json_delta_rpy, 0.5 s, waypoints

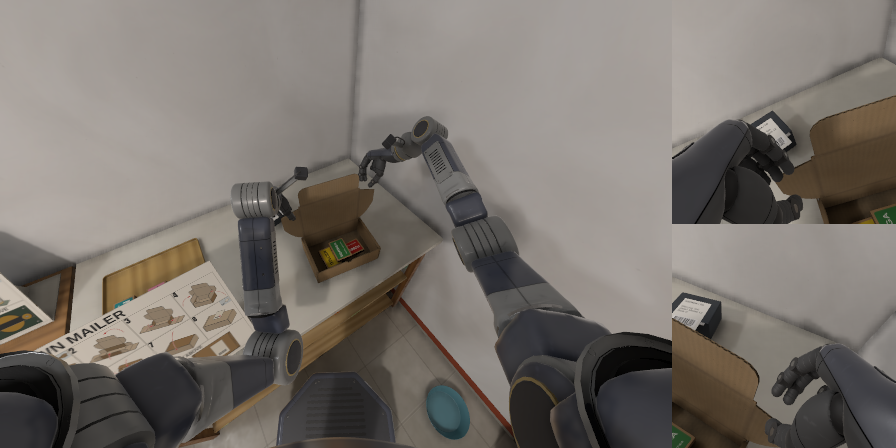R 692 -124 244, -18 29 -94, 87 50 -1, 22, tips 15 29 124, 24 65 125, 6 65 125, -10 40 66, -21 39 59. L 553 119 246, 17 -30 -94, -87 -50 0, 22, tips 15 -28 124, 21 -65 125, 4 -65 125, -12 -66 122, -28 -68 110. Base. Camera 111 -3 725, 64 -2 -77, -3 -100 0

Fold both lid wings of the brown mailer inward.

{"right": {"position": {"x": 1.8, "y": -2.3, "z": -25.3}, "rotation": {"roll": -0.5, "pitch": 0.6, "yaw": -7.0}, "grip": 0.12, "thumb": {"thumb_x": 0.6, "thumb_y": 9.0, "thumb_z": -1.8}, "index": {"index_x": -1.0, "index_y": -4.5, "index_z": -1.4}, "middle": {"middle_x": 0.0, "middle_y": -4.0, "middle_z": -1.3}, "ring": {"ring_x": -0.6, "ring_y": 0.0, "ring_z": -1.7}, "little": {"little_x": 0.6, "little_y": 0.0, "little_z": -1.5}}, "left": {"position": {"x": 29.2, "y": 9.1, "z": -12.3}, "rotation": {"roll": -0.4, "pitch": 1.1, "yaw": -7.1}, "grip": 0.19, "thumb": {"thumb_x": 0.0, "thumb_y": -1.9, "thumb_z": 0.0}, "index": {"index_x": 0.0, "index_y": 1.0, "index_z": 0.0}, "middle": {"middle_x": 0.0, "middle_y": 0.3, "middle_z": 0.0}, "ring": {"ring_x": 0.0, "ring_y": 1.0, "ring_z": 0.0}, "little": {"little_x": 0.0, "little_y": 0.2, "little_z": 0.0}}, "base": {"forward": -0.1, "left": 0.0, "turn_left": 0.0}}
